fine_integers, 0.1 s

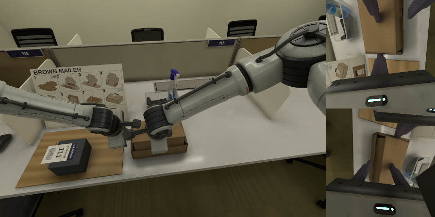R 482 -28 854, 38 0 -92, 92 0 38, 71. L 539 88 837, 43 -14 -89, -90 -6 -43, 0. Base. Camera 149 -11 1363, 71 -9 -70, -13 -99 0
48243,-2848,85383,20037,20118,3988,7090,53873,8850,83661,-20603,19953,-6123,0,0,0,0

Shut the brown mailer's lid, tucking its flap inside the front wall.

48028,-2790,84942,20918,21022,2398,7035,53769,8983,82881,-20644,19971,-5941,13,-2,-1,-1
